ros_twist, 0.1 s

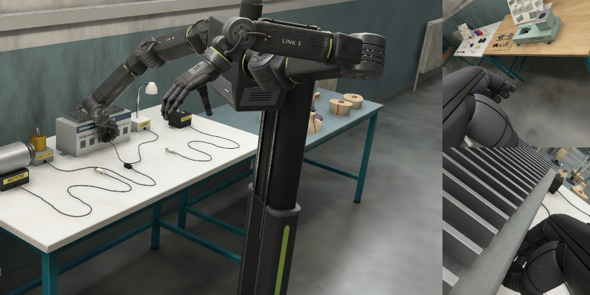R 350 -605 58, 7 -18 -98, -80 -60 5, 13, tips 11 26 104, 17 51 106, 4 51 106, -10 45 102, -24 46 92. L 367 434 525, 0 0 -100, -100 0 0, 81, tips 13 10 103, 18 -89 104, 3 -90 105, -11 -90 102, -24 -88 86. Base. Camera 762 1580 936, -36 -86 -37, -93 35 9

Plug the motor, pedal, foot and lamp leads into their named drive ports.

right_twist: {linear: {x: 0.011, y: -0.014, z: 0.003}, angular: {x: 0.00, y: 0.00, z: 0.00}}
right_gripper: {position: 0.000}
right_thumb: {thumb_x: 0.000, thumb_y: 0.000, thumb_z: 0.000}
right_index: {index_x: 0.000, index_y: 0.000, index_z: 0.000}
right_middle: {middle_x: 0.000, middle_y: 0.000, middle_z: 0.000}
right_ring: {ring_x: 0.000, ring_y: 0.000, ring_z: 0.000}
right_little: {little_x: 0.000, little_y: 0.000, little_z: 0.000}
left_twist: {linear: {x: 0.000, y: 0.000, z: 0.000}, angular: {x: 0.00, y: 0.00, z: 0.00}}
left_gripper: {position: 0.081}
left_thumb: {thumb_x: 0.000, thumb_y: 0.000, thumb_z: 0.000}
left_index: {index_x: 0.000, index_y: 0.000, index_z: 0.000}
left_middle: {middle_x: 0.000, middle_y: 0.000, middle_z: 0.000}
left_ring: {ring_x: 0.000, ring_y: 0.000, ring_z: 0.000}
left_little: {little_x: 0.000, little_y: 0.000, little_z: 0.000}
cmd_vel: {linear: {x: 0.000, y: 0.000}, angular: {z: 0.00}}
